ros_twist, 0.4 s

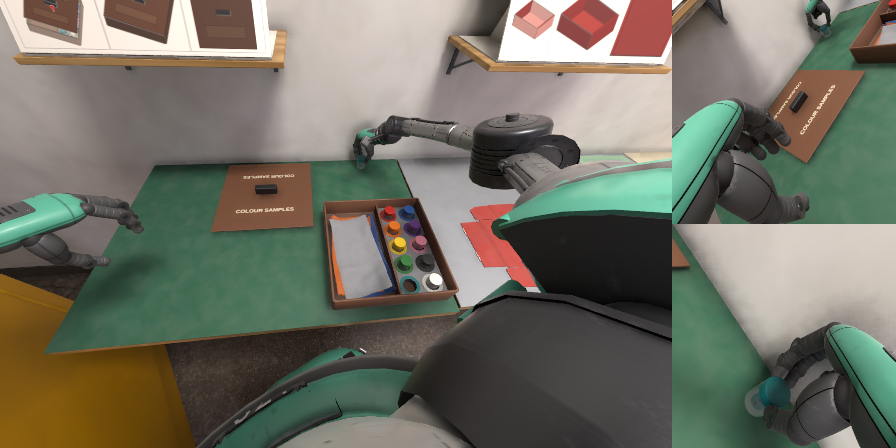R 656 -493 54, 13 -5 -99, 99 6 13, 25, tips 15 26 124, 23 66 126, 6 65 125, -10 40 59, -21 40 53. L 455 163 227, 13 -20 -97, -54 81 -24, 50, tips 15 -14 124, 21 -79 126, 4 -79 125, -13 -79 122, -28 -82 109. Base. Head -30 48. Camera 109 -39 559, 51 -33 -80, -50 -87 5

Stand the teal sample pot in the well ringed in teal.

right_twist: {linear: {x: -0.027, y: 0.011, z: 0.100}, angular: {x: -0.01, y: 0.00, z: 0.06}}
right_gripper: {position: 0.010}
right_thumb: {thumb_x: -0.001, thumb_y: 0.003, thumb_z: -0.001}
right_index: {index_x: 0.000, index_y: 0.000, index_z: 0.000}
right_middle: {middle_x: 0.000, middle_y: 0.000, middle_z: 0.000}
right_ring: {ring_x: 0.000, ring_y: 0.003, ring_z: -0.005}
right_little: {little_x: -0.002, little_y: 0.003, little_z: -0.006}
left_twist: {linear: {x: 0.000, y: 0.000, z: 0.000}, angular: {x: 0.00, y: 0.00, z: 0.00}}
left_gripper: {position: 0.050}
left_thumb: {thumb_x: 0.000, thumb_y: 0.000, thumb_z: 0.000}
left_index: {index_x: 0.000, index_y: 0.000, index_z: 0.000}
left_middle: {middle_x: 0.000, middle_y: 0.000, middle_z: 0.000}
left_ring: {ring_x: 0.000, ring_y: 0.000, ring_z: 0.000}
left_little: {little_x: 0.000, little_y: 0.000, little_z: 0.000}
cmd_vel: {linear: {x: 0.000, y: 0.000}, angular: {z: 0.000}}
head: {pan: 0.00, tilt: 0.00}
